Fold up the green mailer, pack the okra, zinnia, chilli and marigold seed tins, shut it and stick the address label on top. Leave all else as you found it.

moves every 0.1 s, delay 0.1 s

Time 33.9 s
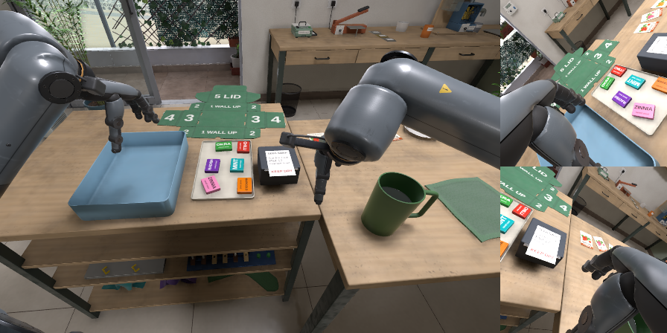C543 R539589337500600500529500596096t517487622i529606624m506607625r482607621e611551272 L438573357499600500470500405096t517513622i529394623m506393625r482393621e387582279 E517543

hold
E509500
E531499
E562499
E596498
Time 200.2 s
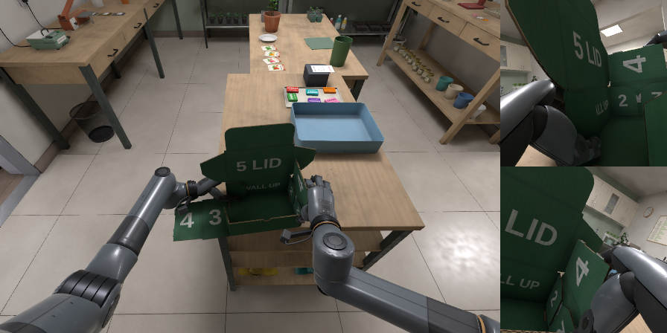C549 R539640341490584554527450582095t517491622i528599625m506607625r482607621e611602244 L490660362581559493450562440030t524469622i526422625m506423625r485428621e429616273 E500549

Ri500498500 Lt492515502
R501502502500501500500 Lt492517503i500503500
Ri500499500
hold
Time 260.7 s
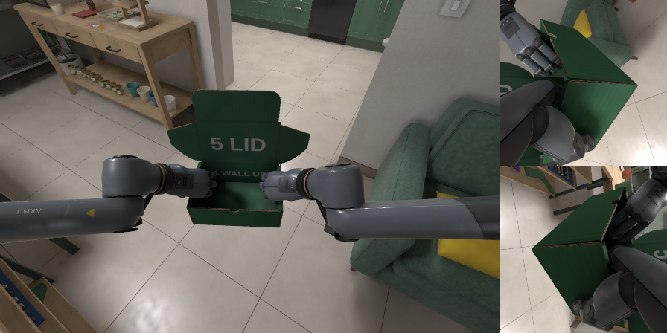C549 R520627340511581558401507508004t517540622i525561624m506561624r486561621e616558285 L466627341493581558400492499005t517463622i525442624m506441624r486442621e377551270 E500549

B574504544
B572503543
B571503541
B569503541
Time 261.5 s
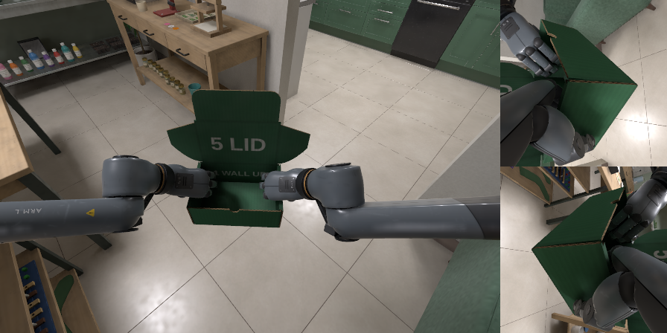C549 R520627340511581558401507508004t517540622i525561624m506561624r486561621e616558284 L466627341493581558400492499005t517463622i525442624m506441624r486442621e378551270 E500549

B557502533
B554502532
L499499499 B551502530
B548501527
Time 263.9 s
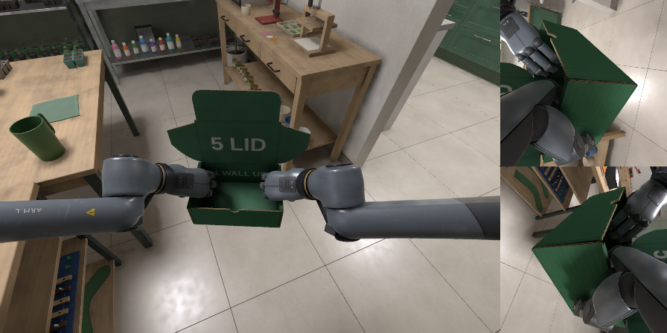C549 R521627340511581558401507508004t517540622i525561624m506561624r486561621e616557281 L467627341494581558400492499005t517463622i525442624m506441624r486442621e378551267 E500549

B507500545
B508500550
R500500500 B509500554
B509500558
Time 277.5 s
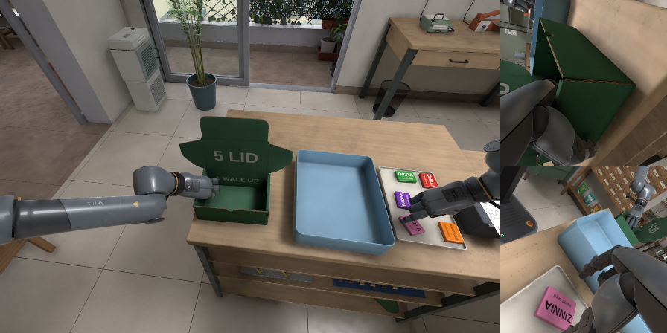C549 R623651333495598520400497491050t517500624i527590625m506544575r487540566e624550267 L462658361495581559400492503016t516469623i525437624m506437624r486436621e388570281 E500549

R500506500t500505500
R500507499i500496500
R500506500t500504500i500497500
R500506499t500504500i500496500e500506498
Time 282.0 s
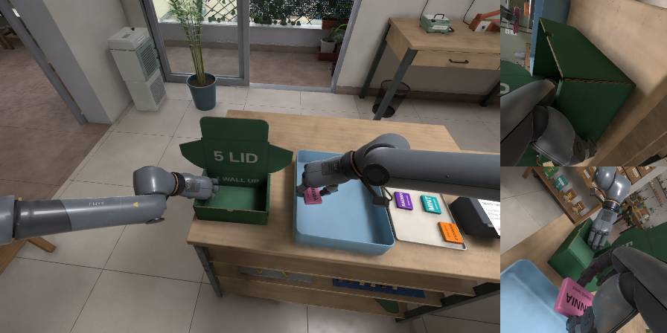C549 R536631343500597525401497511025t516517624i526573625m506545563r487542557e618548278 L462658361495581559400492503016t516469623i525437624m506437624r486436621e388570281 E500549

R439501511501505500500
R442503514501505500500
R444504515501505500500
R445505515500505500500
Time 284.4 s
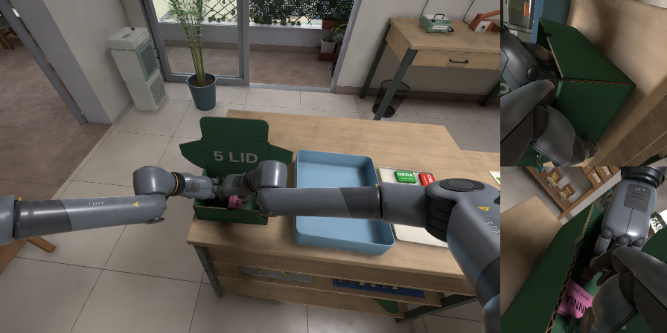C549 R490660355503597526403497523031t516514624i526578625m506545564r487542557e586583299 L462658361495581559400492503016t516469623i525437624m506437624r486436621e388570281 E500549

Rm500500507r500499506
R500499500m500501505r500500504
R500497499
R500488499
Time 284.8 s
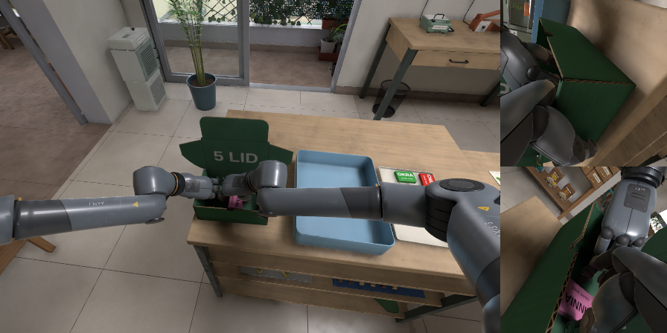C549 R490660355503597526403497523035t516511624i527582625m506544573r487540566e586583299 L462658361495581559400492503016t516469623i525437624m506437624r486436621e388570281 E500549

R500474500m500500501r500500501
R501464500499500500500
R501461500
R502462500499500500500e508473506
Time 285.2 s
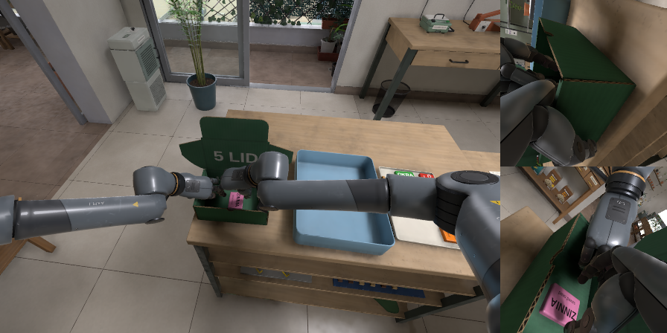C549 R490648355503597525403497523036t516511624i527582625m506544575r487540567e589576301 L462658361495581559400492503016t516469623i525437624m506437624r486436621e388570281 E500549

R503463499499500500500
R515469495499505500500
R534481489500513500500
R550491485500519500500t500499500i500501500
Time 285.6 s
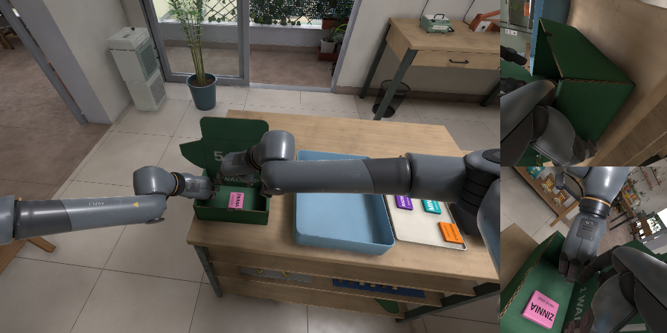C549 R493635354503597524403497525036t516511624i527582625m506544575r487540567e594569301 L462658360495581559400492503016t516469623i525437624m506437624r486436621e389570281 E500549

R556494483500521500500
R557495483501520500500
R557496485501520499500i500501500
R559498493500520499500e530484463
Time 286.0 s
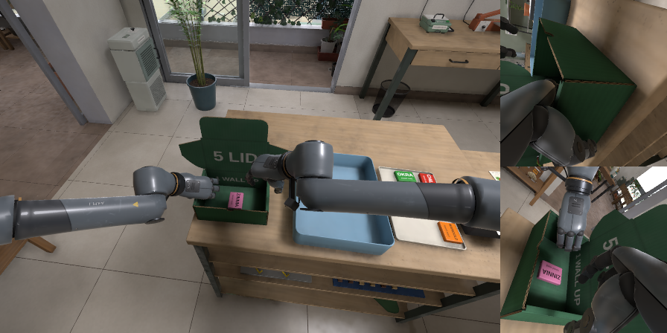C549 R515632347510597523414496552036t516510624i527582625m506544575r487540567e610569286 L462658361495581559400492503016t516469623i525437624m506437624r486436621e388570281 E500549

R563500506500519499500
R566502516500518499500
R567503521500518499500
R568502522500518499500
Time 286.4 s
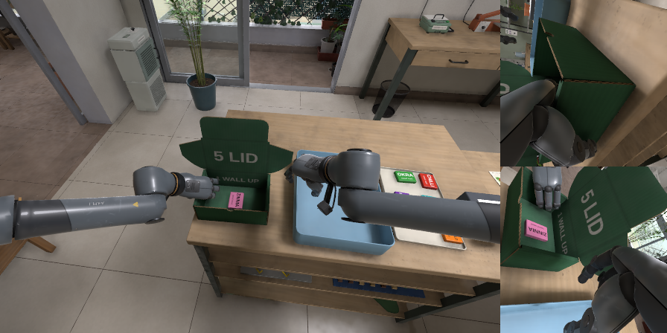C549 R546631349518596519435497576037t516510624i527583625m506544575r487540567e623560268 L462658361495581559400492503016t516469623i525437624m506437624r486436621e388570281 E500549

R568502522501518498500
R568502522501518498500
R567502522501517499500e504488492
R568502522500517499500
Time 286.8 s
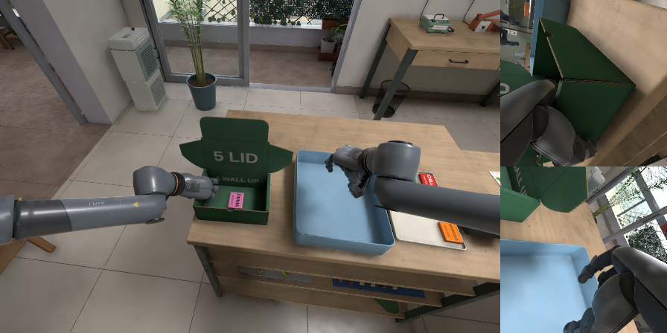C549 R571632358523596515454497589037t516510624i527583625m506544575r487540567e625556263 L462658361495581559400492503016t516469623i525437624m506437624r486436621e388570281 E500549

R568502522500518499500
R567502522501518499500
R567502522501518498500
R565502521501517498500
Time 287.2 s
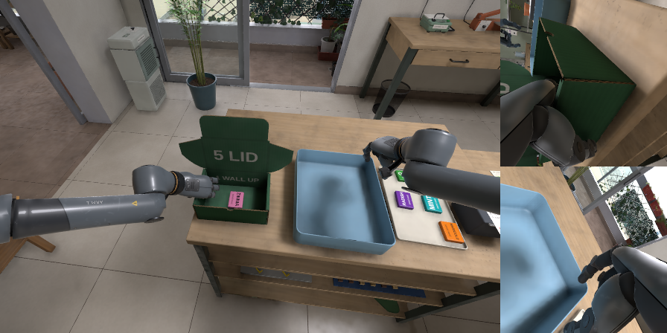C549 R601632367527596509479497598037t516510624i527583625m506544575r487540567e626553262 L462657361495581559400492503016t516469623i525437624m506437624r486436621e388569281 E500549

R562504521501517499500
R554510518501516499500
R542518514500513499500e492516516
R531525511500511499500e490518517
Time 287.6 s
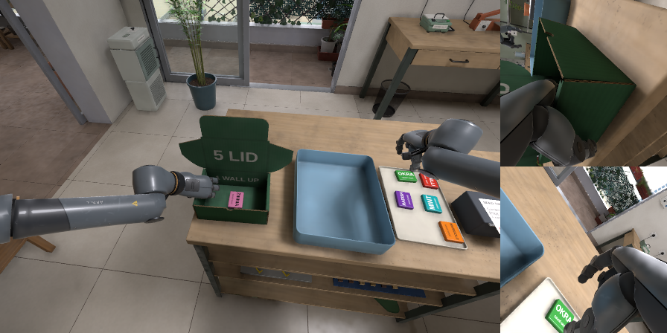C549 R630635376530595502507496600037t516510624i527583625m506544575r487540567e623559268 L462657361495581559400492503016t516469623i525437624m506437624r486436621e388569281 E500549

R526528509501510499500
R518524506500508499500
R508512503
R500503501
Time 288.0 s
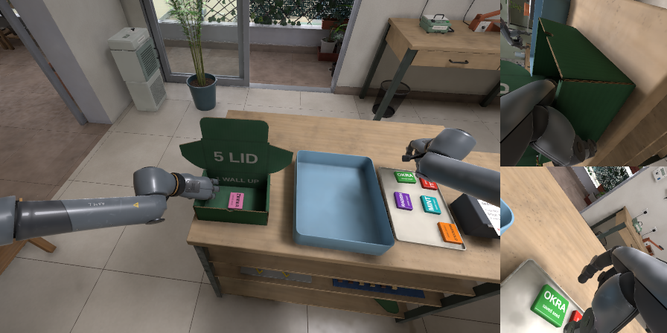C549 R640646379530595498519496598037t516510624i527583625m506544575r487540567e620566272 L462659360495581559400492503016t516469623i525437624m506437624r486436621e388570281 E500549

hold
hold
hold
hold
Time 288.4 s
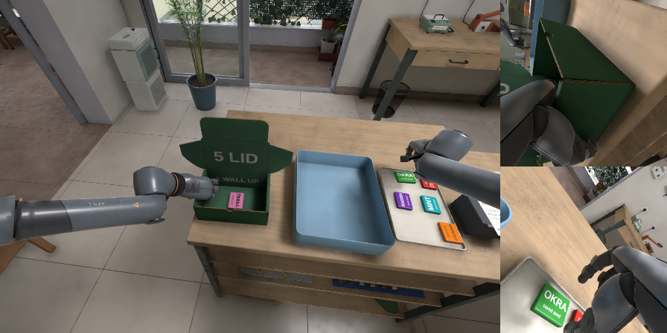C549 R640647379531595498520496598037t516510624i527583625m506544575r487540567e619567273 L462658361495581559400492503016t516469623i525437624m506437624r486436621e388570281 E500549

hold
hold
R500514498500502500500
R501528497500503500500
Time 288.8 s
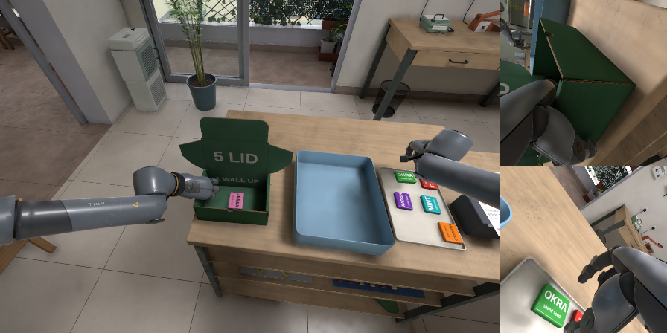C549 R640649379531595497520496598037t516510624i527583625m506544575r487540567e619568274 L462658361495581559400492503016t516469623i525437624m506437624r486436621e388570281 E500549

R501530497500503500500
R501521498
R500510495501500500500
R499503492
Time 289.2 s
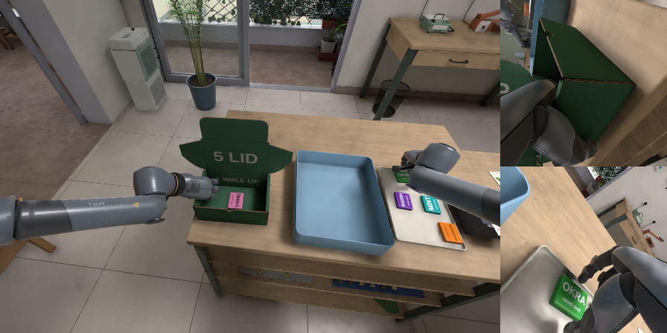C549 R640658378531595496523496597037t516510624i527583625m506544575r487540567e616574274 L462659360495581559400492503016t516469623i525437624m506437624r486436621e388570281 E500549

R500499490 L500499499
R499499491
R500493496
R500485501
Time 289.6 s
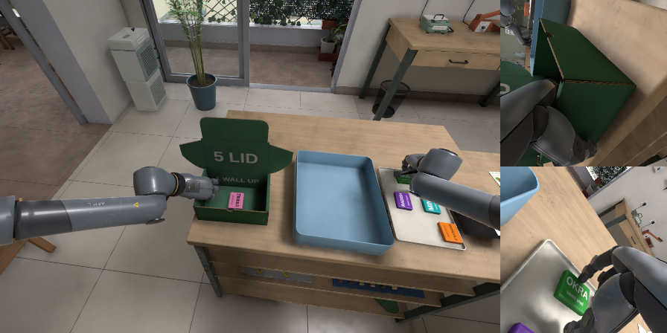C549 R640658374531595497523495597037t516510624i527583625m506544575r487540567e618573271 L462658361495581559400492503016t516469623i525437624m506437624r486436621e388570281 E500549

R500480504
R501481504
R500488502
hold
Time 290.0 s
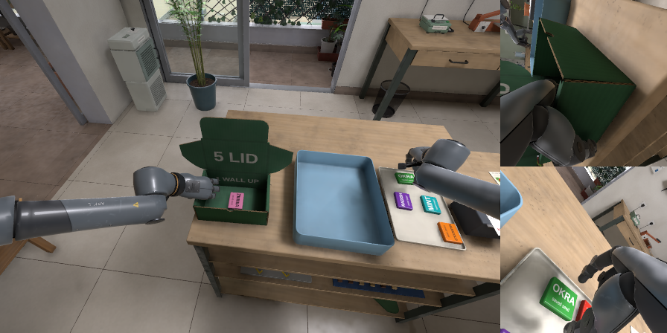C549 R640650376531595497523496597037t516510624i527583625m506544575r487540567e620569271 L462658361495581559400492503016t516469623i525437624m506437624r486436621e388570281 E500549

hold
hold
R500513504t501502500i500497500
R501524506500501500500t501507500i500493500m500500498r500500498
R501521504t501502500i500497500m500501500r500501500e492512510
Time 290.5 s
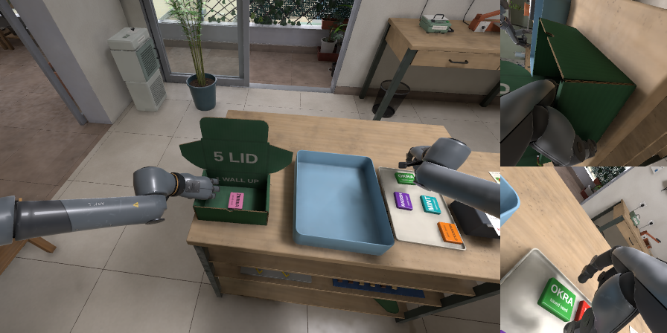C549 R640652376531595497523496597037t516510624i527583625m506544575r487540567e619570272 L462658361495581559400492503016t516469623i525437624m506437624r486436621e388570281 E500549

R501511502t500499500i500501500m500500501r500500501
R500505500m500500501r500500501
R499505498
R500504497
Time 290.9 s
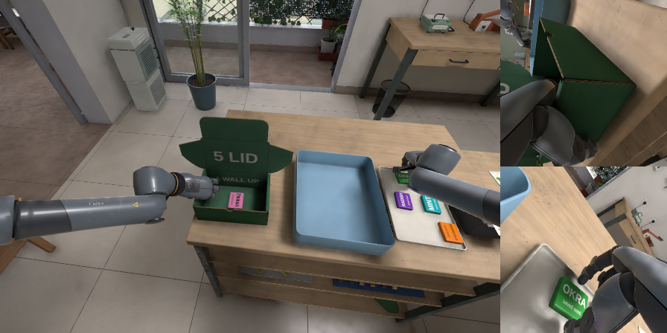C549 R640658377531595497524496597035t517511624i527581625m506544575r487540567e617574274 L462658360495581559400492503016t516469623i525437624m506437624r486436621e388570281 E500549

R500504497
R500504497
R500503497
hold
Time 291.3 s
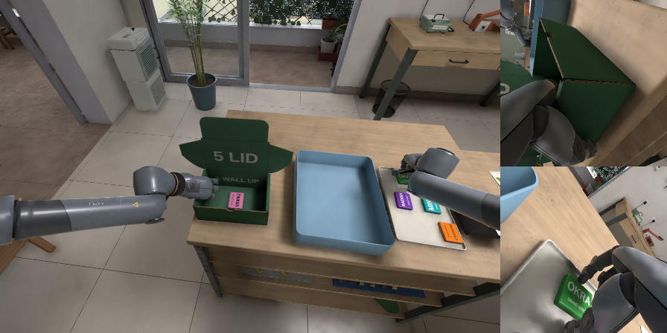C549 R640660376531595497524496597035t517511624i527582625m506544575r487540567e617575273 L462658360495581559400492503016t516469623i525437624m506437624r486436621e388570281 E500549

R500500499
hold
Rt500506500i499494500
Rt500512500i499489500
Rt500503500i500497500
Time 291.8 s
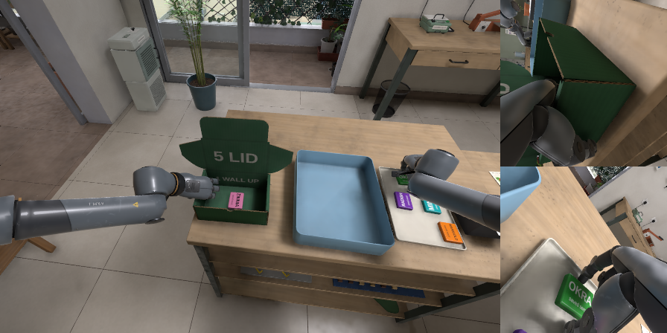C549 R640660376531595497524496597034t517512624i527581625m506544575r487540567e617575273 L462658360495581559400492503016t516469623i525437624m506437624r486436621e388570281 E500549

Rt500508499i499493499m500500498r500500498
Rt501512498i499488498m500500497r500500497
Rt501516497i499485497
Rt502514498m500500497r500500497
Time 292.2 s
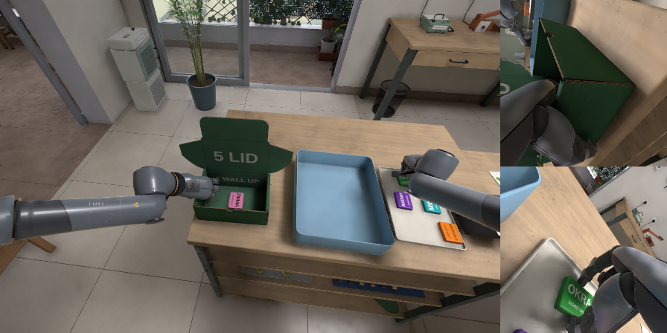C549 R640660376531595497524496597025t516518623i526575625m506544573r487540565e617575273 L462658360495581559400492503016t516469623i525437624m506437624r486436621e388570281 E500549

Rt503516497i499484496m500500497r500500497
Rm500500497
Rm500500497r500500497
hold
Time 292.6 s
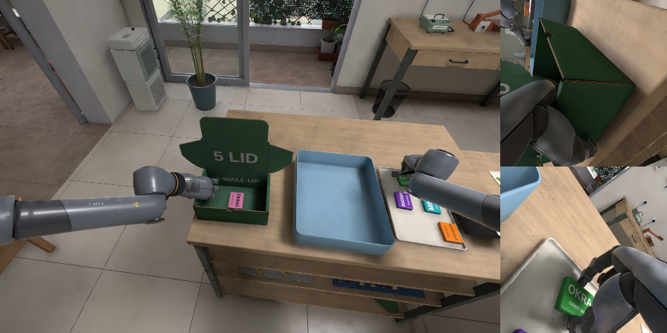C549 R640660376531595497524496597024t516518623i526574625m506544569r487540561e617575273 L462658360495581559400492503016t516469623i525437624m506437624r486436621e388570281 E500549

Rm500500497r500500497
hold
R500499499m500500497r500501498
L499500500
hold
